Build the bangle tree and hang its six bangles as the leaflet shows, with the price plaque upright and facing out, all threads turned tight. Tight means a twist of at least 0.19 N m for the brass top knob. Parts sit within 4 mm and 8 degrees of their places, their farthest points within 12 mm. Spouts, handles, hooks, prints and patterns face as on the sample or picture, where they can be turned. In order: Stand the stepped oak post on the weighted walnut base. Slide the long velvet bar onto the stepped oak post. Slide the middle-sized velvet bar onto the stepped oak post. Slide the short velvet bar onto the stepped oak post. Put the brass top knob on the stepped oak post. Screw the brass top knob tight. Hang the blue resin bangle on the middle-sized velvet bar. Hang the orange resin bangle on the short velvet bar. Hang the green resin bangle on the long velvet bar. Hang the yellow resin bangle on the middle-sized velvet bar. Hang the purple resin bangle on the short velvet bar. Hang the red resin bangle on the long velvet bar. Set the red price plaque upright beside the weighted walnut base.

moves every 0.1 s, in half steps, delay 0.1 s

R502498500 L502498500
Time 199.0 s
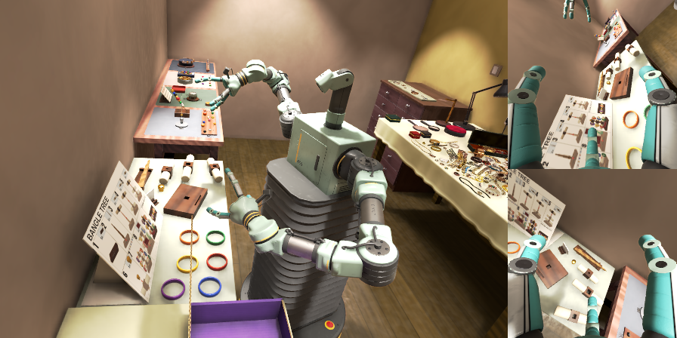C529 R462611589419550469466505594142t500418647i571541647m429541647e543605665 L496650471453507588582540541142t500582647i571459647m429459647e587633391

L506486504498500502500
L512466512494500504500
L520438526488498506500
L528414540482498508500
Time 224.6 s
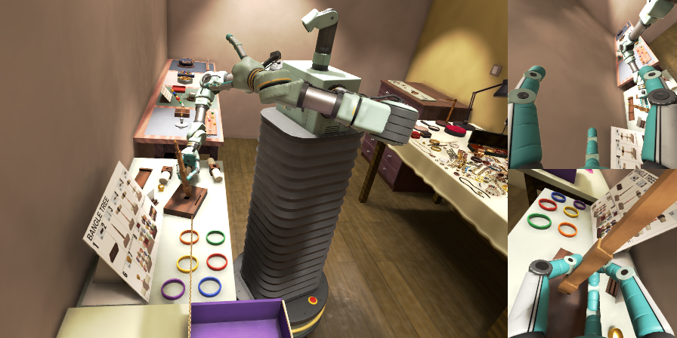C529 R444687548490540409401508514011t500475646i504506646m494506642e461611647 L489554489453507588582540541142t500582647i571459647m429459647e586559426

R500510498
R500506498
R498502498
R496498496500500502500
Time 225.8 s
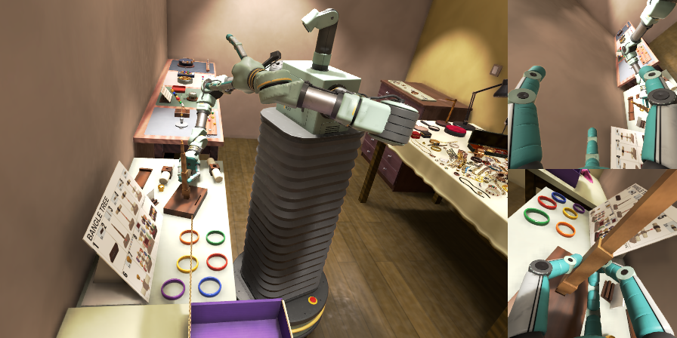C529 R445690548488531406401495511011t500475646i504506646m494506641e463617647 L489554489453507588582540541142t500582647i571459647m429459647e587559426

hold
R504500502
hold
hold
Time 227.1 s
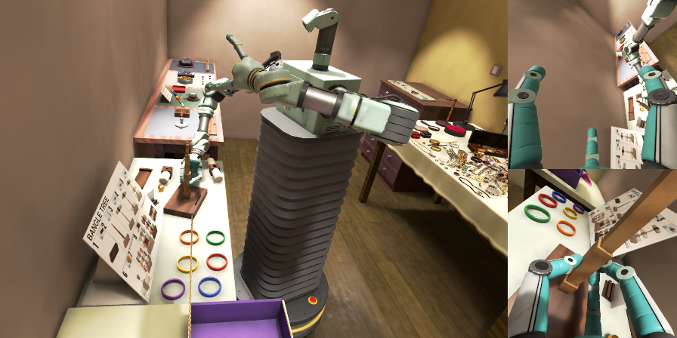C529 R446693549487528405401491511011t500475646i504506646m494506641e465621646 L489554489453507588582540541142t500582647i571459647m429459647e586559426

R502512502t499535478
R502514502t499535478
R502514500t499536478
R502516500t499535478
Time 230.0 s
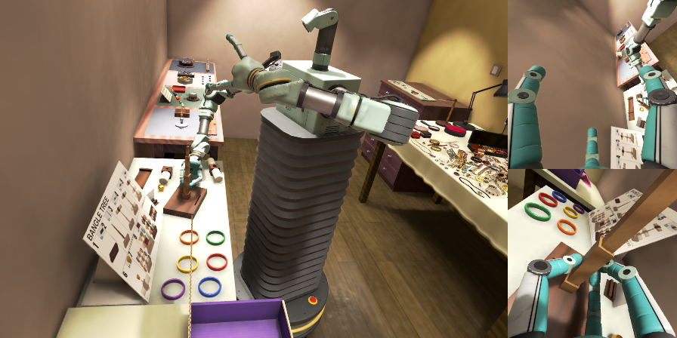C529 R446695550486526404401491512016t500473646i506509646m493508642e466623646 L489554489453507588582540541142t500582647i571459647m429459647e586559426

Rt500487500i520508500m484507503
Rt500485501i531513499m479509504
Rt500489501i527510500m480508504
Rt500498500i514505500m487505502
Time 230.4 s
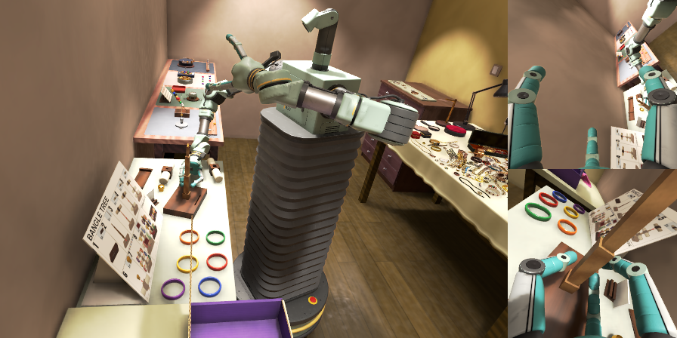C529 R446695550487526404401491511049t500460646i526517646m478515645e466623646 L489554489453507588582540541142t500582647i571459647m429459647e586559426

Rt500503500i503500501m493503501
hold
R502496504m498501501
R504494516i499499500
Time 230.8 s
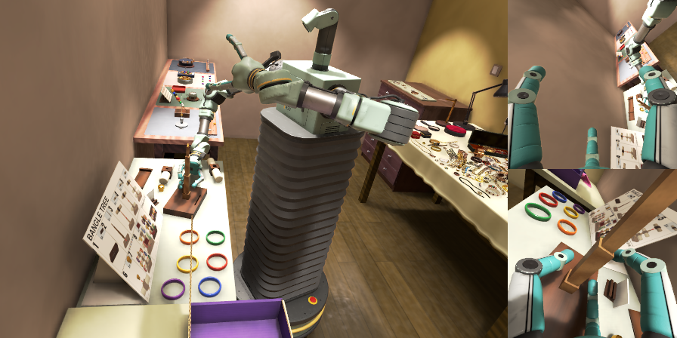C529 R446695550487526404401491511060t500461646i534520646m469519646e466623646 L489554489453507588582540541142t500582647i571459647m429459647e586559426

R506490528m499500500
R508488542
R510486548
R510484556
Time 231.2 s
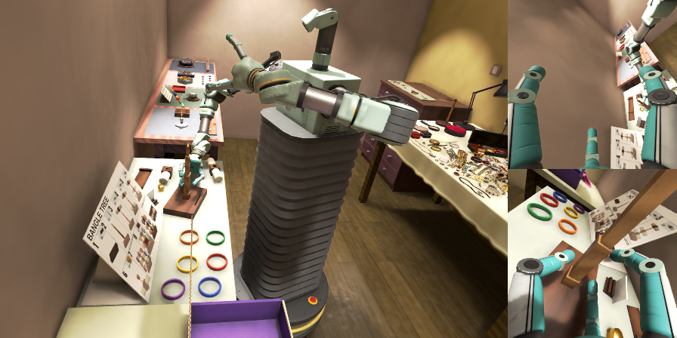C529 R447694553486526404401491511060t500462646i533519646m468519647e466621649 L489554489453507588582540541142t500582647i571459647m429459647e586559426

R510484558500502498500
R510484558500510486500
R510486554502520472500t500495500i504502500m495502500
R510488552504530458500t500487500i511507500m488507500
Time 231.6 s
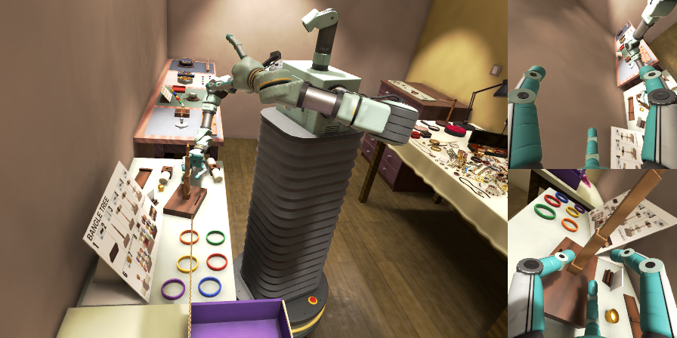C529 R448692563485526405401493513060t500462646i533519646m467519646e469617656 L489554489453507588582540541142t500582647i571459647m429459647e586559426

R508488548502538452500t500479500i518511500m482511500
R506492546500542448500m484509500
R506494542498544448500m490506500
R504494538494544448500e520486530
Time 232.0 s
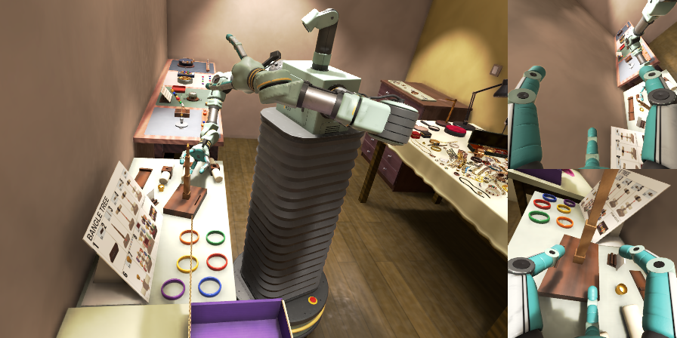C529 R449690573472534410409522536099t500442646i549529647m450529647e474613667 L489554489453507588582540541142t500582647i571459647m429459647e586559426

R504494536492544448500e516486524
R502496532490546448500
R502498532488546450500
R502498528484548452500
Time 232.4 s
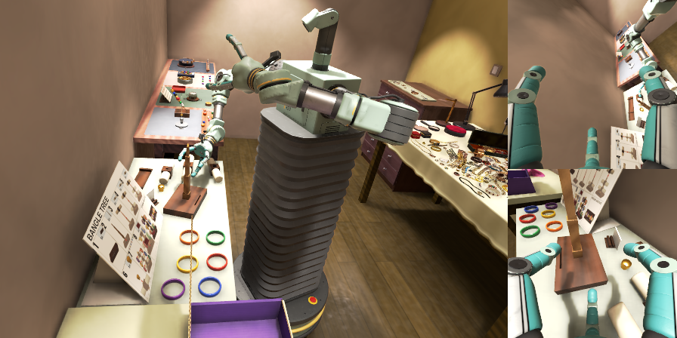C529 R448690578462540417430546554103t500440646i551530646m448530647e477611670 L489554489453507588582540541142t500582647i571459647m429459647e586559426

R502496528482548454500
R500498528482548454500
R500498526480548454500
R498498524478548456500
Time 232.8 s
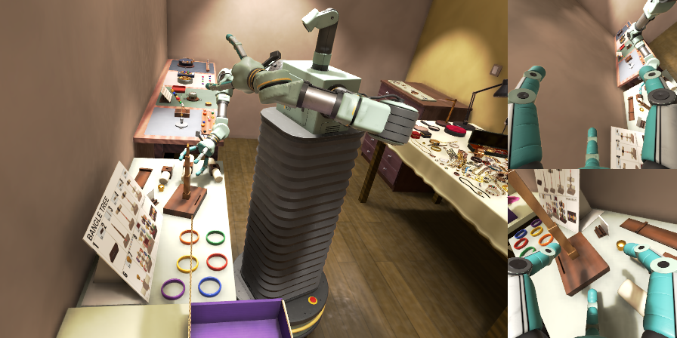C529 R448690584451546426468570564103t500440646i551530646m448530647e480610674 L489554489453507588582540541142t500582647i571459647m429459647e586559426

R500498524478550458500
R498496522476550460500
R500498520476550460500
R498498520474550460500
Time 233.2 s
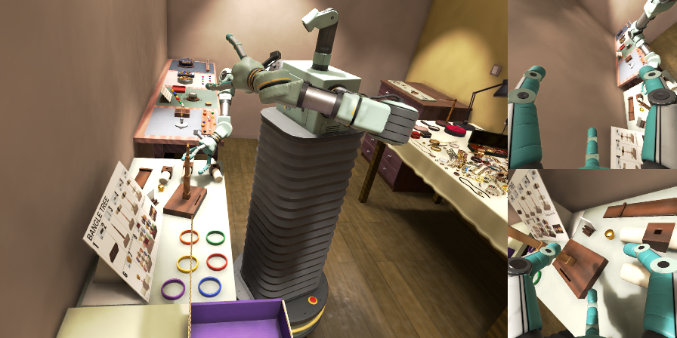C529 R447690588443550434502580559103t500440646i551530646m448530647e482610675 L489554489453507588582540541142t500582647i571459647m429459647e586559426

R498498518474546462500
R498498514482534474500
R500496506490518488500
hold
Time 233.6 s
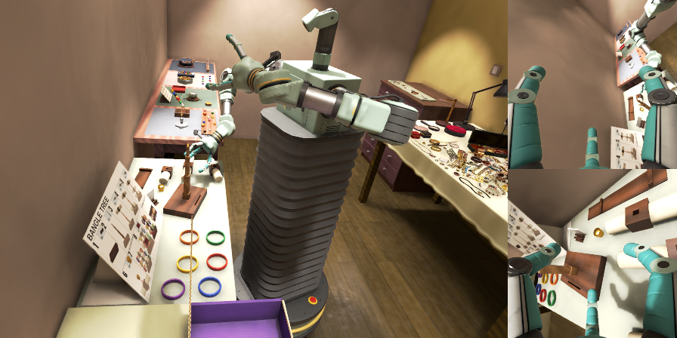C529 R447690591438554443535584542103t500440646i551530646m448530647e483611676 L489554489453507588582540541142t500582647i571459647m429459647e586559426

hold
R502498500
R502498502498502498500
R500498508490516488500
R498498512482532476500
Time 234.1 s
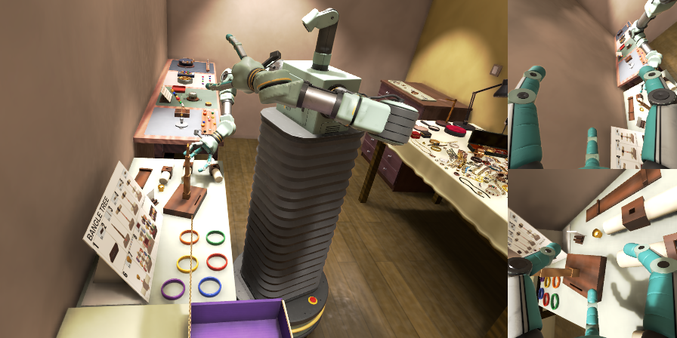C529 R446690591437554444537584540103t500440646i551530646m448530647e483611676 L489554489453507588582540541142t500582647i571459647m429459647e586559426

R498498516474546468500
R498498516470552466500e498504498
R496498518470554466500e496504496
R496498516470552468500
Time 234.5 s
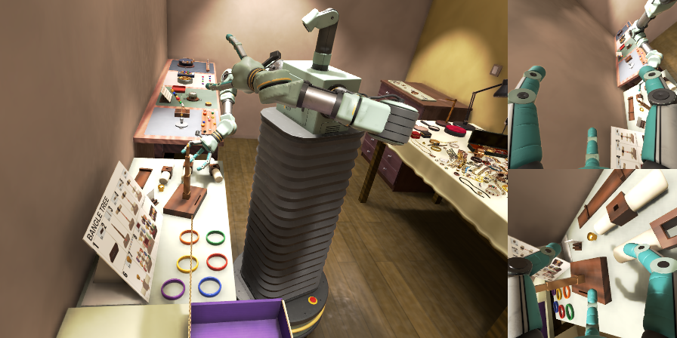C529 R446691594434558452557580518103t500440646i551530646m448530647e484612676 L489554489453507588582540541142t500582647i571459647m429459647e586559426

R496496516470552470500
R496496516470554470500
R496498516470556470500
R494498514470556470500
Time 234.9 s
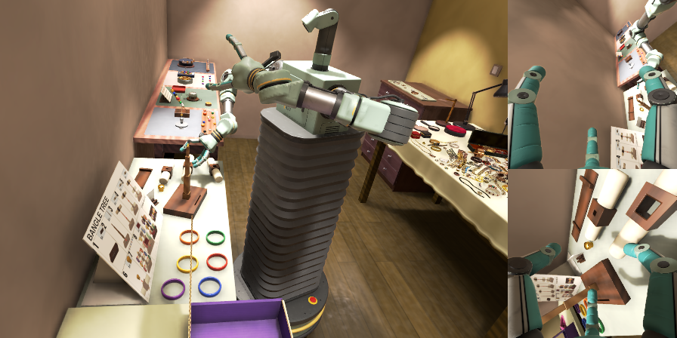C529 R445691597432563462572568484103t500440646i551530646m448530647e483612676 L489554489453507588582540541142t500582647i571459647m429459647e586559426

R494498514470556472500
R494498514470556474500
R494498514470556476500
R494498514472558476500
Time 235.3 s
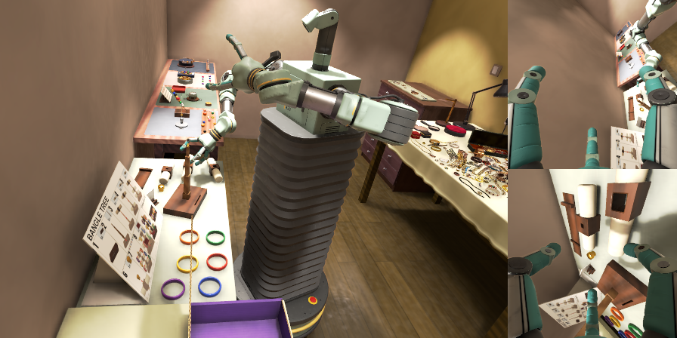C529 R443691600433569473570549448103t500440646i551530646m448530647e483614675 L489554489453507588582540541142t500582647i571459647m429459647e586559426

R494498512472560476500
R492498512474560476500
R492498512474560478500e488508484
R492498512476560480500e486508482
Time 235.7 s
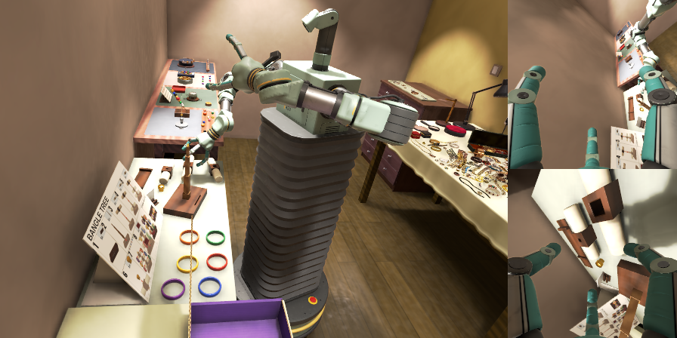C529 R442691602437576486549526417103t500440646i551530646m448530647e483616674 L489554489453507588582540541142t500582647i571459647m429459647e586559426

R492496512478562482500
R492498512478564482500
R490498512480564482500
R490498512482564484500
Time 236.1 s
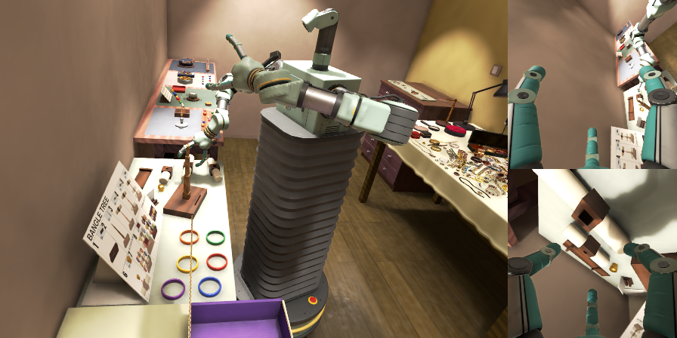C529 R440691605442582498517509402103t500440646i551530646m448530647e481618671 L489554489453507588582540541142t500582647i571459647m429459647e586559426

R490498510484564486500
R490500510486566486500
R490500510488568488500
R490500510490568490500
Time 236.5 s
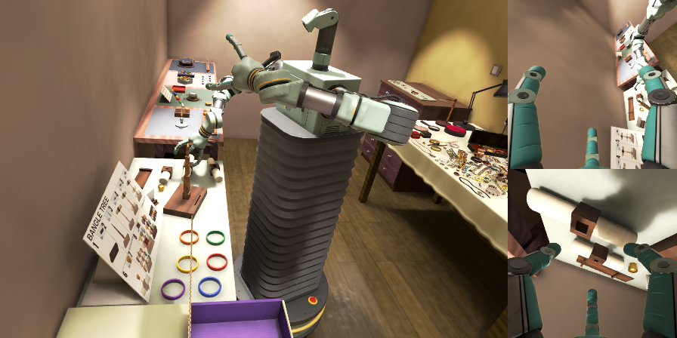C529 R439692607450586509483500401103t500440646i551530646m448530647e479620668 L489554489453507588582540541142t500582647i571459647m429459647e586559426

R490500510492568492500
R488502510494568492500
R488502508496568494500
R488504508500570494500
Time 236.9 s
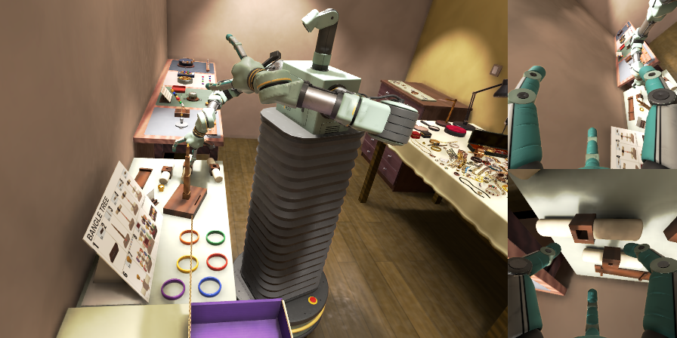C529 R437692609462590522445497416103t500440646i551530646m448530647e476623662 L489554489453507588582540541142t500582647i571459647m429459647e586559426

R488504508504570496500
R488506508508570498500
R488508510512568502500
R488512508514566504500
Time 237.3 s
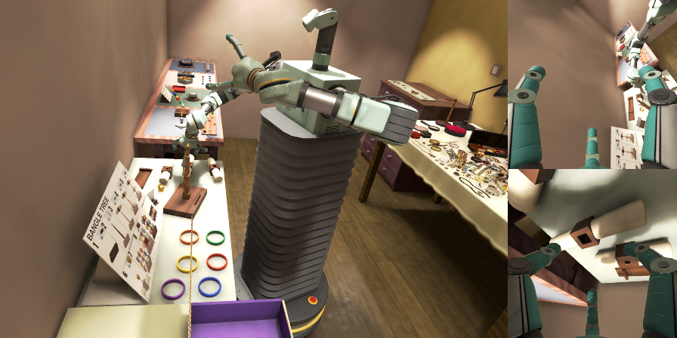C529 R435694611477590536416500446103t500440646i551530646m448530647e472626654 L489554489453507588582540541142t500582647i571459647m429459647e586559426

R490514508516560506500
R494516508516554506500
R496514506514542506500
R498514506512530504500
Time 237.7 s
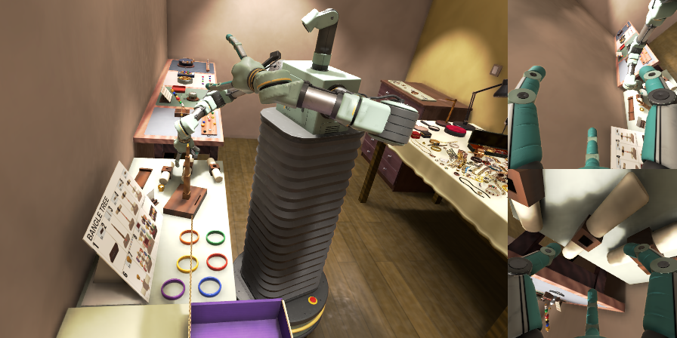C529 R433696612491586550402501480103t500440646i551530646m448530647e468628644 L489554489453507588582540541142t500582647i571459647m429459647e586559426

hold
R502504502504506502500
R502498502
hold
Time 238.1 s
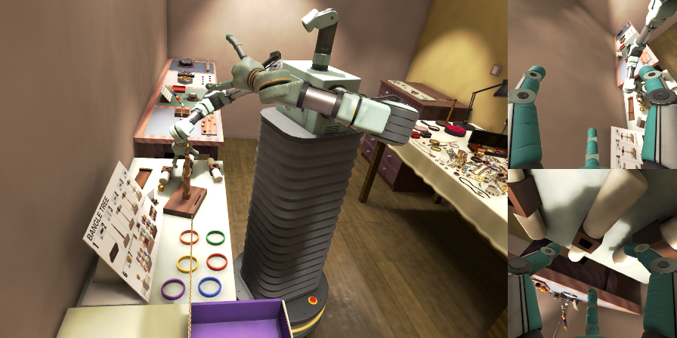C529 R433698613497583556400500494103t500440646i551530646m448530647e466629640 L489554489453507588582540541142t500582647i571459647m429459647e587559426

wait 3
R502498502
hold
hold
R500514506498502500500
R498530510
